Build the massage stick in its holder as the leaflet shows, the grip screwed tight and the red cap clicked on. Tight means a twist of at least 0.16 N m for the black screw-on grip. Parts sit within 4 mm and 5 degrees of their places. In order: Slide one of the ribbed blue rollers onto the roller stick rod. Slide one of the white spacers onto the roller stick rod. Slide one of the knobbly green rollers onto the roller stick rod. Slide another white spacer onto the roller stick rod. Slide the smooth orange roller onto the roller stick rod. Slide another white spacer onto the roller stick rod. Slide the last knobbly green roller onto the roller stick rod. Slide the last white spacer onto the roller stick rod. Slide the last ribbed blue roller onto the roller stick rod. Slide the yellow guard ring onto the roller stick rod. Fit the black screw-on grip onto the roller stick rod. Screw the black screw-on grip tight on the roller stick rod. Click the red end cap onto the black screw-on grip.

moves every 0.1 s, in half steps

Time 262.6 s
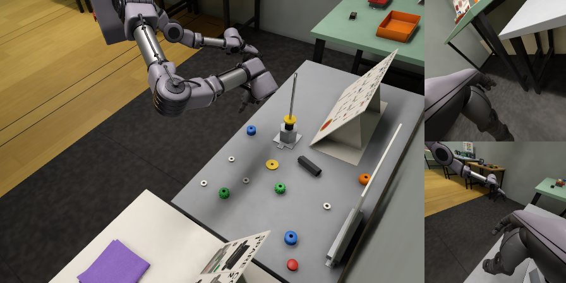C546 R513703487458590509531505595035t515512624i524580625m505544575r489540566l473538559e460634421 L533754628500600500407500463096t515512623i526395624m505394625r484394622l460398603e439677596

R500540500e500540500 L500540500e500540500
R500542500e500542500 L500542500e500540500
R500540500e500540500 L500540500e500540500
R500540500e500540500 L500540500e500542500
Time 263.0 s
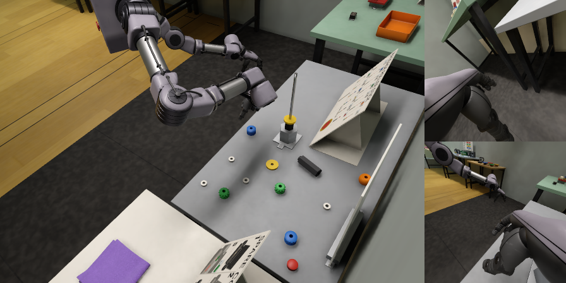C546 R513712487458590509531505595035t515512624i524580625m505544575r489540566l473538559e460643421 L533763628500600500407500463096t515512623i526395624m505394625r484394622l460398603e439686596

R500540500e500540500 L500540500e500542500
R500536500e502532498 L500536500e498540498
R500530500e506522496 L500530500e496544496
R500522500e506514496 L500524500e496536496
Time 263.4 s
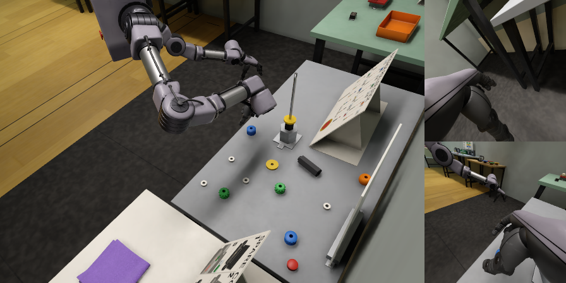C546 R513719487458590509531505595035t515512624i524580625m505544575r489540566l473538559e461650421 L533770628500600500407500463096t515512623i526395624m505394625r484394622l460398603e438695595

R500516500e502512498 L500516500e498522498
R500510500e500510500 L500510500e500510500
hold
hold
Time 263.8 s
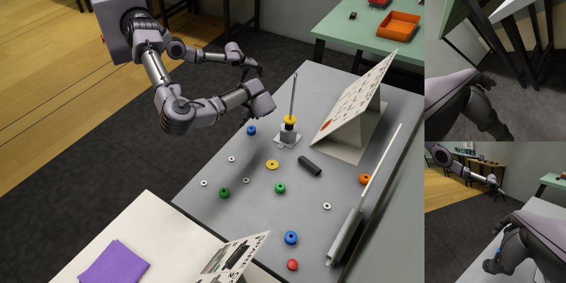C546 R513721487458590509531505595035t515512624i524580625m505544575r489540566l473538559e461652420 L533772628500600500407500463096t515512623i526395624m505394625r484394622l460398603e438698595

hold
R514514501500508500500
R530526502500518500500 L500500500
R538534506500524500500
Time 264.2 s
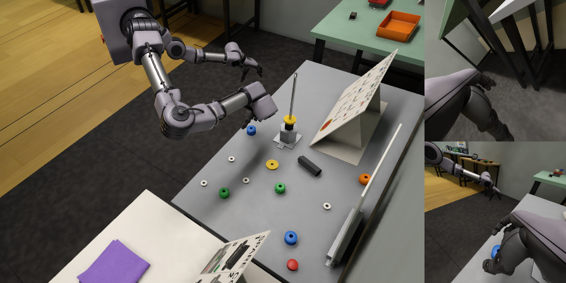C546 R517725488459590513539505592035t515512624i524580625m505544575r489540566l473538559e460658422 L533772628500600500407500463096t515512623i526395624m505394625r484394622l460398603e438698595

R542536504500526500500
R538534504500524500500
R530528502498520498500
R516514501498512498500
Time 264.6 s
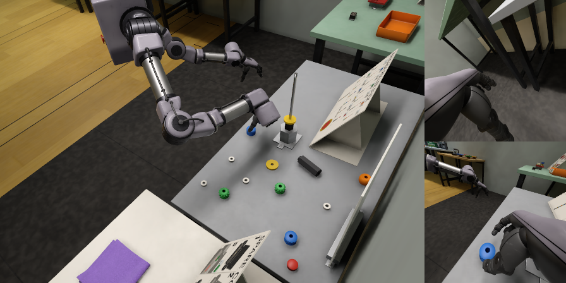C546 R524732489462590519553505584035t515512624i524580625m505544575r489540566l473538559e458671428 L533772628500600500407500463096t515512623i526395624m505394625r484394622l460398603e438698595

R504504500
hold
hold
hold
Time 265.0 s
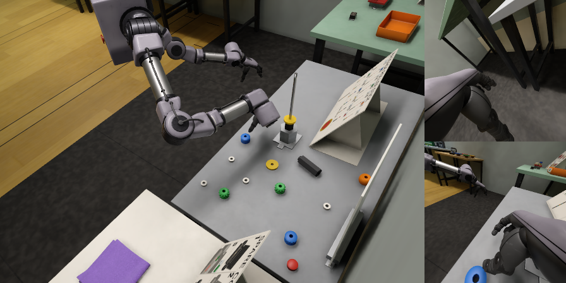C546 R524732489462591519554505584035t515512624i524580625m505544575r489540566l473538559e458671428 L533772628500600500407500463096t515512623i526395624m505394625r484394622l460398603e438698595

hold
R489500481500494500500
R478500463500488500500
R474500455500488500500
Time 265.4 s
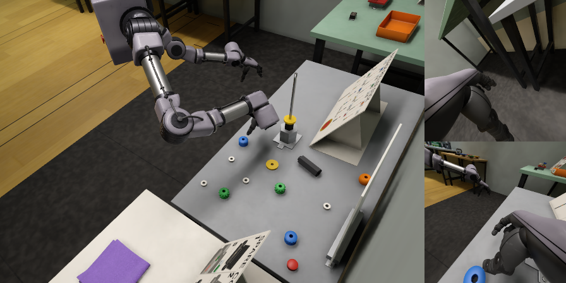C546 R521732484461591517549505587035t515512624i524580625m505544575r489540566l473538559e458666425 L533772628500600500407500463096t515512623i526395624m505394625r484394622l460398603e438698595

R478500461500490500500
R487500479
hold
R498500500
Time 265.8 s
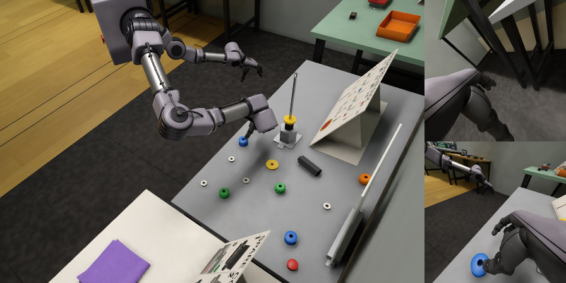C546 R519732480461591516546505588035t515512624i524580625m505544575r489540566l473538559e458659422 L533772628500600500407500463096t515512623i526395624m505394625r484394622l460398603e438698595

hold
hold
hold
hold
R493500488500494500500
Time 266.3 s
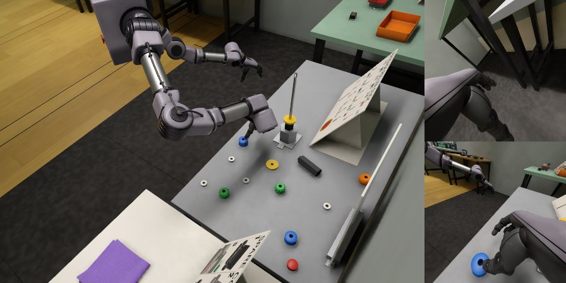C546 R519732480461591516546505588035t515512624i524580625m505544575r489540566l473538559e458658422 L533773628500600500407500463096t515512623i526395624m505394625r484394622l460398603e438698595

R485500475500488500500
R483500473500488502500
R485498477500490502500
R491500486500494500500
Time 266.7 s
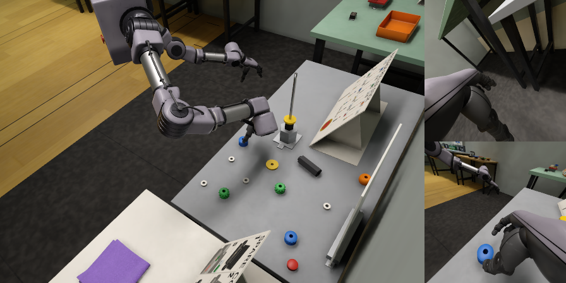C546 R516732474459590512539505592035t515512624i524580625m505544575r489540566l473538559e459653420 L533773628500600500407500463096t515512623i526395624m505394625r484394622l460398603e438698595

hold
hold
hold
R496508502t500504500i500497500
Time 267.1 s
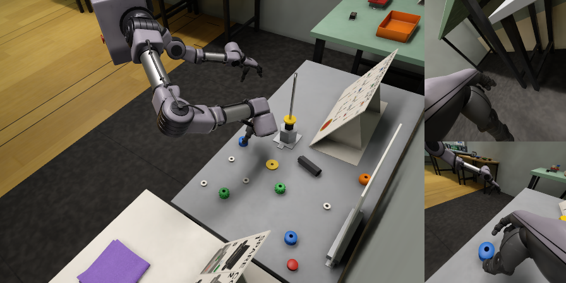C546 R515732474459591512538505592035t515512624i524580625m505544575r489540566l473538559e460652420 L533773628500600500407500463096t515512623i526395624m505394625r484394622l460398603e438698595

R492518504t500506500i500495500
R490526503
R492528504t500504500i500495500
R496524502t500503500i500496500
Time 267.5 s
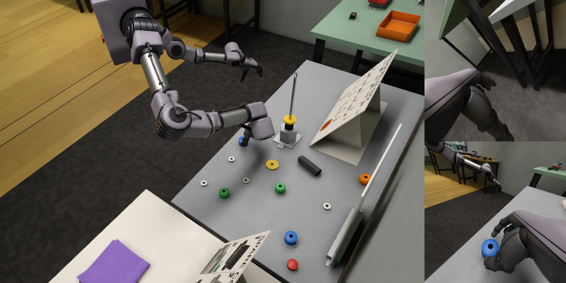C546 R513737475459590512538505592026t515518624i523575625m505544575r489540566l473538559e457658421 L533773628500600500407500463096t515512623i526395624m505394625r484394622l460398603e438698595

R500520502t500503500i500496500
R500512500t500504500i500496500
R500506500t500504500i500496500
Rt500504500i500496500
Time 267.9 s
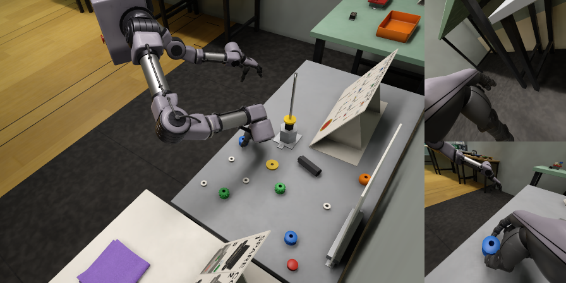C546 R513739475459590512538505592022t515521624i523571626m505544575r489540566l473538559e456663423 L533773628500600500407500463096t515512623i526395624m505394625r484394622l460398603e438698595

R500502500t500502500i500498500
Rt500507498i499493498m500500498r500500498l500500498
Rt501513497i499488497m500500497r500500497
Rt501514497i499487497l500500497
Ri499487497m500500497r500500497
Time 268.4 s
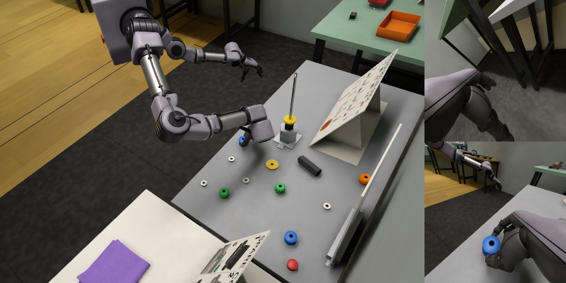C546 R513740475459590512538505592019t515522624i523570625m505544572r489540563l473538557e456663423 L533773628500600500407500463096t515512623i526395624m505394625r484394622l460398603e438698595

R500496500t502514498i499486497m500500497r500500497l500500498
R500476498t502514497m500500497l500500498
R504452498m500500497r500500497l500500498
R524430491500504500500
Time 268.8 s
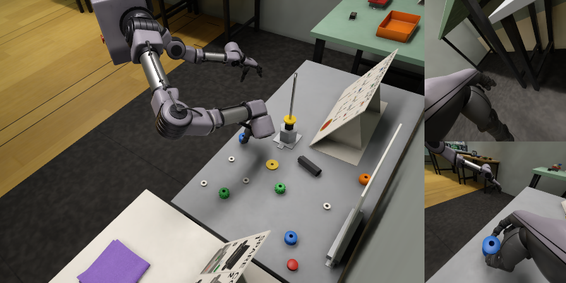C546 R514733474459591512538505592019t514523624i522570626m505544568r489540560l473538555e458655420 L533773628500600500407500463096t515512623i526395624m505394625r484394622l460398603e438698595

R547414486500510500500m500500497r500501497l500501498
R567410479500516500500
R581406476502522502500i499486496m500500497r500501498l500501498
R585408476502522502500
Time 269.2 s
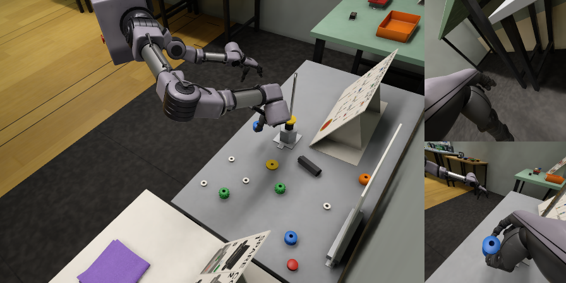C546 R530713470461590517550505586019t514523624i522570626m505544565r488541557l473539553e467637419 L533772628500600500407500463096t515512623i526395624m505394625r484394622l460398603e438698595

R585408476500522500500
R585404480500522500500t503514497m500501498r500501499l500501499
R581402484502520500500
R577400490502518500500
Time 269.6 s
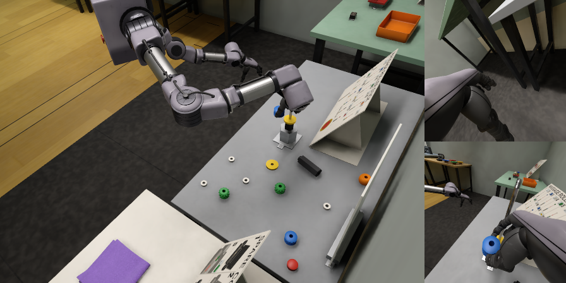C546 R548691466464590524563504578020t514522624i522569625m505545563r488542556l472540551e470645423 L533773628500600500407500463096t515512623i526395624m505394625r484394622l460398603e438698595

R574396494500516500500
R570390502498514502500
R564390507500512502500
R555394513500510500500
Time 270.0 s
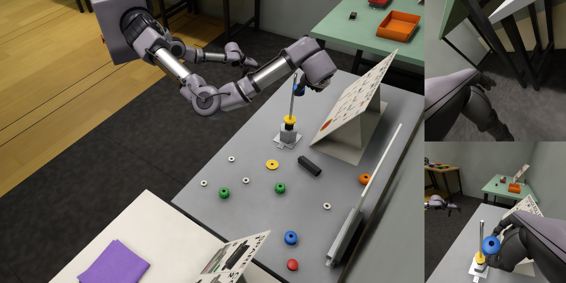C546 R562667466467590528571504571020t515522624i522569625m505545563r488542556l472540551e485654436 L533772628500600500407500463096t515512623i526395624m505394625r484394622l460398603e438698595

R543404518498510500500
R517432527
R492464532500502502500
R487488521
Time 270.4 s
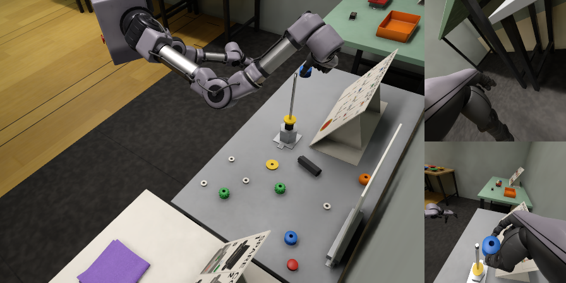C546 R564655471468590528573505568020t515522624i522569625m505545563r488542556l472540551e494652444 L533772628500600500407500463096t515512623i526395624m505394625r484394622l460398603e438698595

R494498508
hold
hold
hold
hold
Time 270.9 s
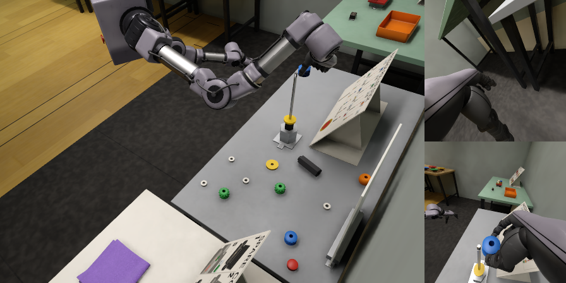C546 R564655472467590528573505568020t515522624i522569625m505545563r488542556l472540551e494652444 L533773628500600500407500463096t515512623i526395624m505394625r484394622l460398603e438698595

hold
R493500510
R485500517
R481502521
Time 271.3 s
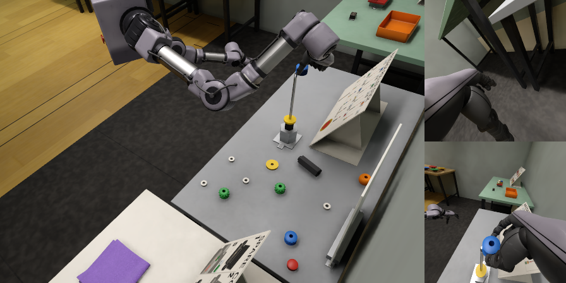C546 R562655474468590528573505568020t515522624i522569625m505545563r488542556l472540551e492652442 L533773628500600500407500463096t515512623i526395624m505394625r484394622l460398603e438698595

R481502521
R485502517
R491504512
R496506506
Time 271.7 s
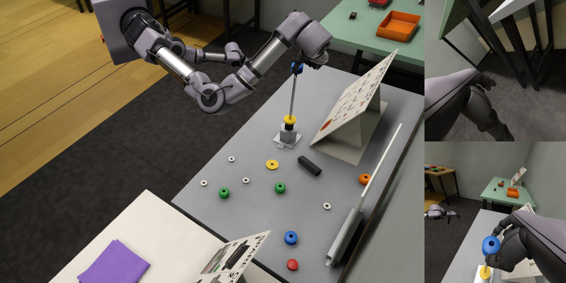C546 R559656478467590528573505568020t515522624i522569625m505545563r488542556l472540551e489653439 L533773628500600500407500463096t515512623i526395624m505394625r484394622l460398603e438698595

R498506502
R500508500
R500510498
R500510498
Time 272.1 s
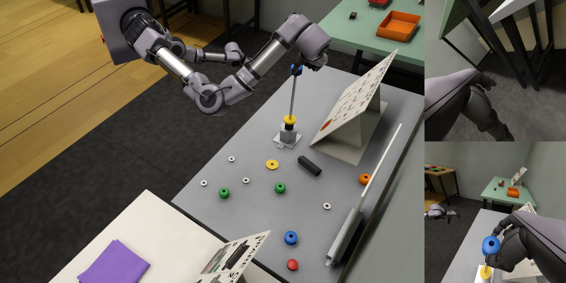C546 R559658478467590528573505568020t515522624i522569625m505545563r488542556l472540551e488653438 L533773628500600500407500463096t515512623i526395624m505394625r484394622l460398603e438698595

R500508500
hold
hold
hold
R500522500
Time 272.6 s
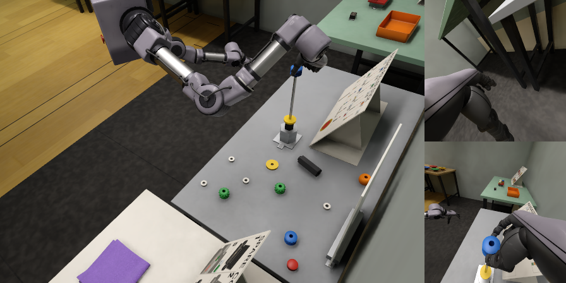C546 R559659478467590528573505568020t515522624i522569625m505545563r488542556l472540551e487653438 L533773628500600500407500463096t515512623i526395624m505394625r484394622l460398603e438698595

R500548500
R500572500t504514497r500501499l500500499
R500588500
R500592500
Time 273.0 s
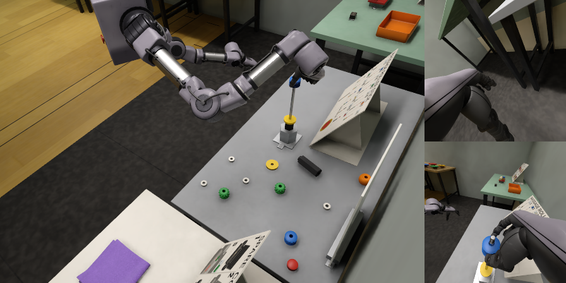C546 R559673478467590528573505568020t516522624i522569625m505545563r488543555l472540551e483657436 L533773628500600500407500463096t515512623i526395624m505394625r484394622l460398603e438698595

R500594500
R500596500
R500594500
R500594500
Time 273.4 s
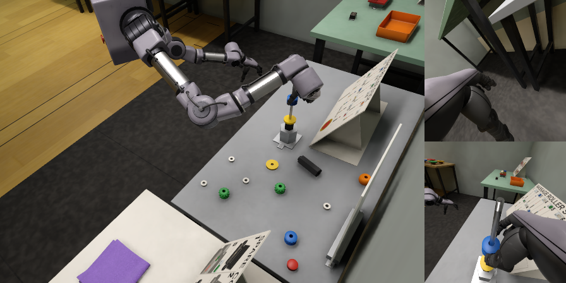C546 R559694478467590528573505568020t516522624i522569625m505545563r488543555l472540550e479665437 L533773628500600500407500463096t515512623i526395624m505394625r484394622l460398603e438698595

R500588500
R500570500t501514497
R500552500
R500528500
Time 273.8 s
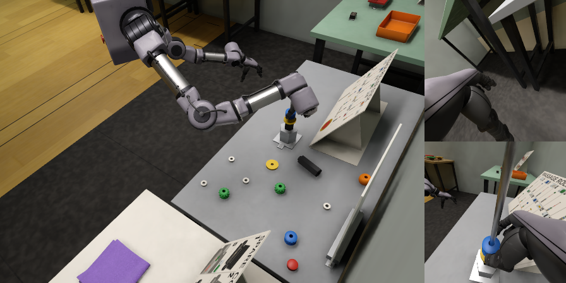C546 R559710478467590529573505568020t515522624i522569625m505545563r488543555l472540550e478672441 L533773628500600500407500463096t515512623i526395624m505394625r484394622l460398603e438698595

hold
hold
hold
R500502500t502511498i499490497
R500504500t501504499i500497499
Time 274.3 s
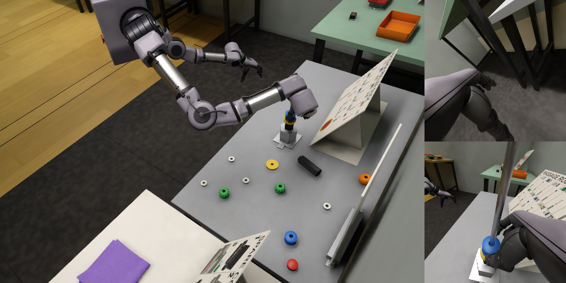C546 R559711478468590528573505568020t515522624i522569625m505545563r488543555l472540550e478672441 L533773628500600500407500463096t515512623i526395624m505394625r484394622l460398603e438698595

Rt500499500i500501500
R502500498
R517498483t500499500
R528498465t500499500i500501500
